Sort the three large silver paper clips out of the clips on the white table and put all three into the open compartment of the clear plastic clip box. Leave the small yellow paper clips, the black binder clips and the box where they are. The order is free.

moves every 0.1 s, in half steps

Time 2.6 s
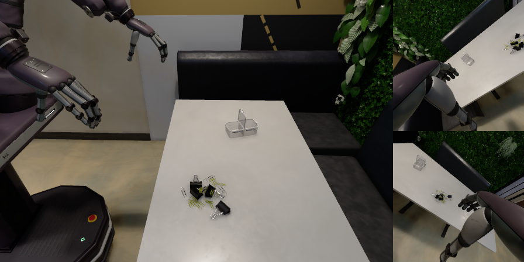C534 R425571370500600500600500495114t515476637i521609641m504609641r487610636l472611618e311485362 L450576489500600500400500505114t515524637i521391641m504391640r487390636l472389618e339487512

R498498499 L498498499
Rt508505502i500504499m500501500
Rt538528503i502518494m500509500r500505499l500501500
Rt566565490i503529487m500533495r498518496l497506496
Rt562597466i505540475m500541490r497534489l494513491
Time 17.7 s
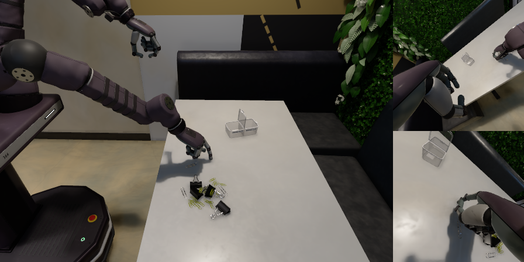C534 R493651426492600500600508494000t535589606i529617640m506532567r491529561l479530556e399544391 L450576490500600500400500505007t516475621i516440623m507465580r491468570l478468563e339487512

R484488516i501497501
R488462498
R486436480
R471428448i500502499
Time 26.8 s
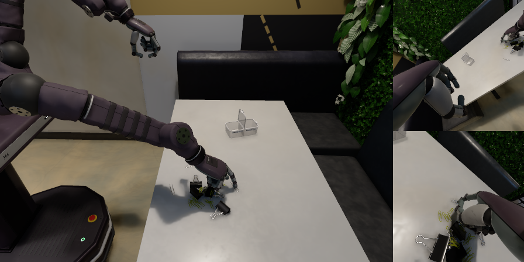C534 R512653389499600500600501495000t535589606i529619640m506532567r491529561l479530556e402558377 L450576490500600500400500505007t516475621i516440623m507465580r491468570l478468563e338487512

Ri502496502
hold
hold
hold
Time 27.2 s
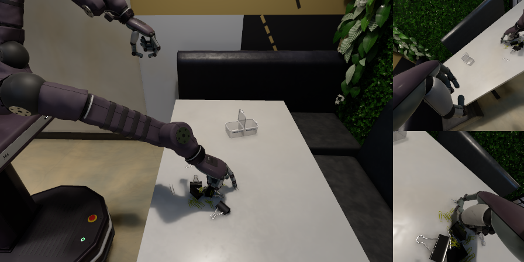C534 R512653390500600500600500495000t535589606i530618640m506532567r491529561l479530556e402558377 L450576490500600500400500505007t516475621i516440623m507465580r491468570l478468563e338487512

R486504516i500498501
R478504535
R469502555
R463502566i501498500
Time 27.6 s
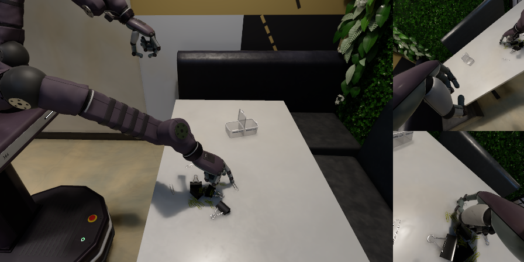C534 R510653394499600500600501495000t535589606i530619640m506532567r491529561l479530556e402555379 L450576489500600500400500505007t516475621i516440623m507465580r491468570l478468563e338487512

R458500568501500504500
R457500572i500497500
R455500571500500506500i499495501e495470534
R455500571e495474534
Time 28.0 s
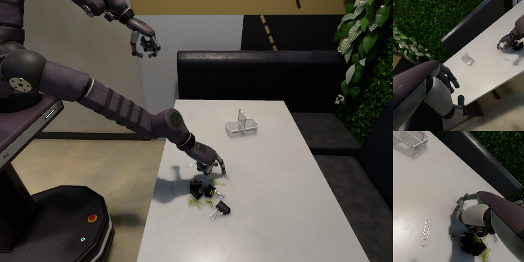C534 R504652407498600500600502495000t535589606i529618640m506532567r491529561l479530556e401548386 L450576490500600500400500505007t516475621i516440623m507465580r491468570l478468563e338487512

R455500569
R455502569i500495502
R457502572501500504500
R457502570
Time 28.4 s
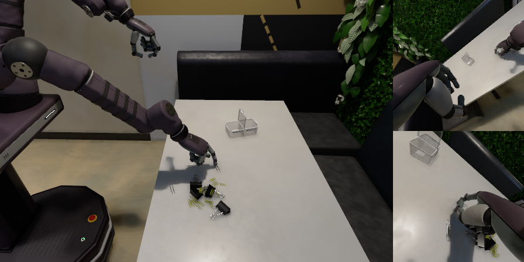C534 R498652417497600500600503495000t535589606i529616640m506532567r491529561l479530556e399543393 L450576490500600500400500505007t516475621i516440623m507465580r491468570l478468563e338487512

R459502564
R462502557i501497501
R469502540499498504500i501498501
hold
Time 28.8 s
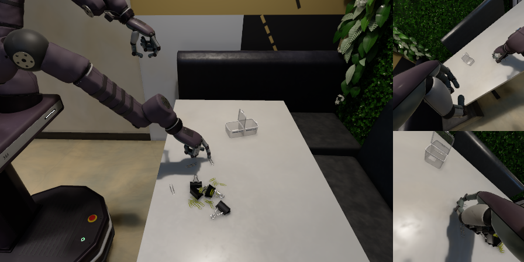C534 R493652427496600500600504495000t535589606i529616641m506532567r491529561l479530556e397540399 L450576490500600500400500505007t516475621i516440623m507465580r491468570l478468563e338487512

R489504509
Ri501498501
hold
hold
hold
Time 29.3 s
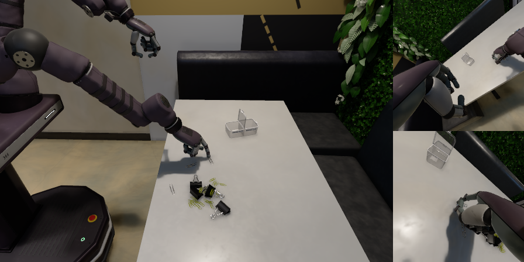C534 R492652428496600500600504495000t535589606i530617641m506532567r491529561l479530556e397540400 L450576490500600500400500505007t516475621i516440623m507465580r491468570l478468563e338487512

R496498499i501498500 L504504493
R496488499 L511510485
R494460494 L515514480
R489428483i500501500 L518516477
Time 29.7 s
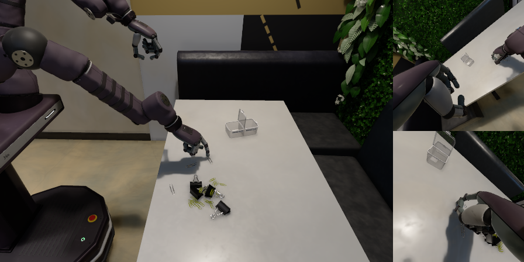C534 R492649427495600500600505495000t535589606i531615641m506532567r491529561l479530556e397539399 L452578488500600500400500505007t516475621i516440623m507465580r491468570l478468563e340488511

R478402465i499502500 L526522469500498500500
R464394445e462412443 L535528459499496497500
R452402424i499501500 L551542443497492497500
R441414408500500500500 L562554430497488497500
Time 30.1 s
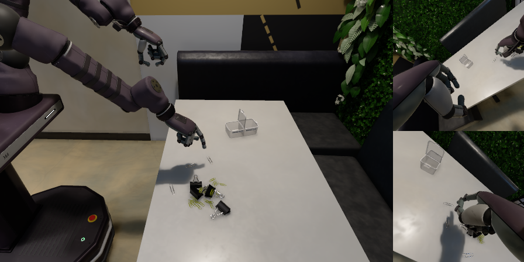C534 R486632419496600500600504495000t535589606i530617641m506532567r491529561l479530556e391525391 L459583481500600499400500502007t516475621i516440623m507465580r491468570l478468563e348489508

R434430395 L572562419494486498500
R430442389 L578566414495484496500
R427452386501500498500 L580568413495484496500
R423458385 L580568413495484496500
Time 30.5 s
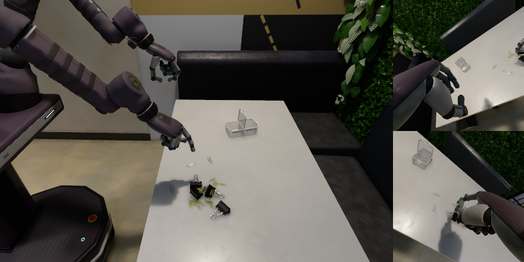C534 R476623401497600500600503495000t535589606i529618641m506532567r491529561l479530556e381511381 L471594467501600497400501494007t516475621i516440623m507465580r491468570l478468563e364494498

R422464382 L580570415495484496500
R422466382 L578570414495484496500
R422466382500500500500 L576574418496484494500
R423466385 L576576418494484494500
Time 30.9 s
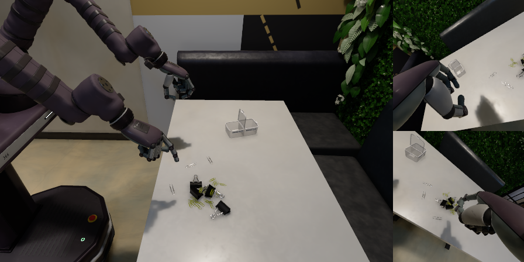C534 R464617381498600500600502495000t535589606i529618641m506532567r491529561l479530556e369503367 L485606453503600494401502485007t516475621i516440623m507465580r491468570l478468563e379504486

R423466385501500498500 L576580420494484494500
R425466386 L573584423493482496500
R423466385 L571590427495482496500
R425466386500500500500 L566594430495484496500
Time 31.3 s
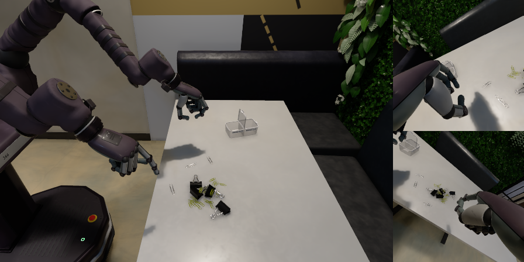C534 R452611362499600500600501495000t535589606i529618641m506532567r491529561l479530556e355498355 L497621440505600491403503475007t516475621i516440623m507465580r491468570l478468563e391518473

R423466385 L562602437495484496500
R425466386501500498500 L555606443495486496500
R426466388 L546610452495488496500
R427470393e434486484 L536606462e534622463
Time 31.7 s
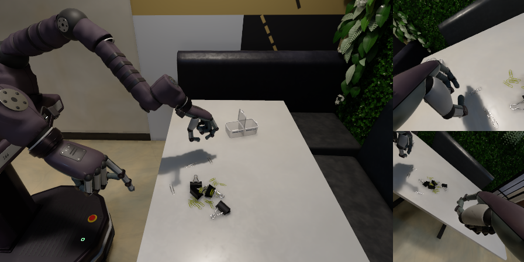C534 R440605343500600500600500495000t535589606i529618641m506532567r491529561l479530556e341494350 L506638430506599490405503468007t516475621i516440623m507465580r491468570l478468563e399538463

R436472409 L526590473e525604475
R447478425 L518570483499498497500e516582484
R465486454 L511542493
L504522499
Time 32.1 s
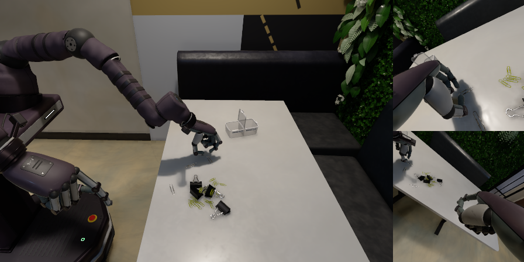C534 R432602332500600500600500495000t535589606i529618641m506532567r491529561l479530556e333492350 L509649427507599489406503467007t516475621i516440623m507465580r491468570l478468563e403552460

L502506501
hold
hold
hold
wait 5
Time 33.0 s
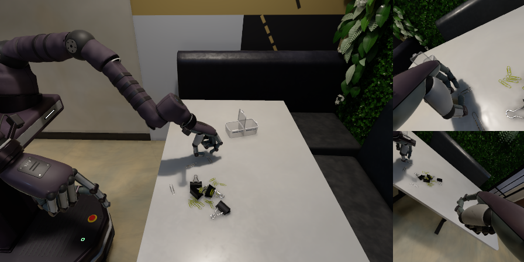C534 R432602331500600500600500495000t535589606i529618641m506532567r491529561l479530556e333492350 L509650427508599489406504467007t516475621i516440623m507465580r491468570l478468563e403554460

L509512503500498500500
L518526504500496500500
L516536503
L509538503
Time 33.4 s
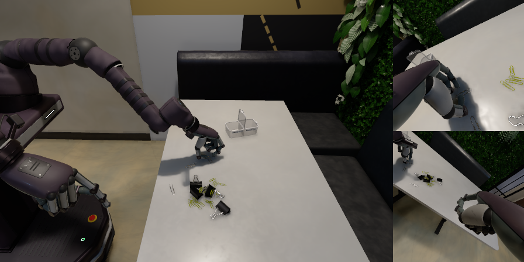C534 R432602331500600500600500495000t535589606i529618641m506532567r491529561l479530556e333492350 L512654427507599489406503466007t516475621i516440623m507465580r491468570l478468563e404560459

L503532503
L499526502
R497498501 L497516501
Lt500501501
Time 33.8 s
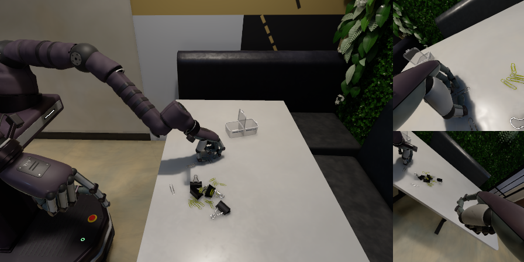C534 R432602331500600500600500495000t535589606i529618641m506532567r491529561l479530556e333492350 L512657427508599489406504465007t516475620i516440623m507465580r491468570l478468563e404564459

hold
Lt499501502
R499498502
hold
Lt500496501i500505500
Li501505500
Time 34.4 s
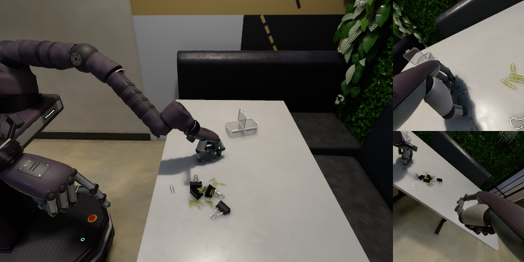C534 R432602331500600500600500495000t535589606i529618641m506532567r491529561l479530556e333492350 L512657427508599489406503465006t516475621i516442623m507465580r491468570l478468563e404564459

Li501505500
Li501505500
hold
Lt500502501i499500500
Lt500499501i500502499m500500499r500500499l500500499
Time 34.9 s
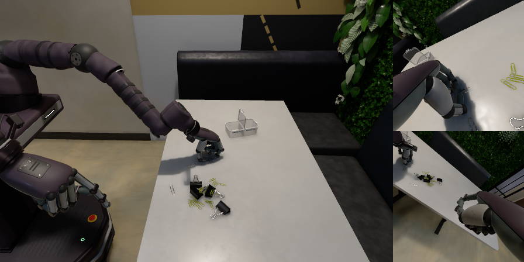C534 R432602331500600500600500495000t535589606i529618641m506532567r491529561l479530556e333492350 L512657427508599489406504465001t516472620i517448623m507465580r491468570l478468563e404564459

Lt500497500i500503498m500500496r500500496l500500497
L495508502
L497500503i500503499m500500496r500500496l500500497
L497492503t500498500m500500496r500499496l500499497
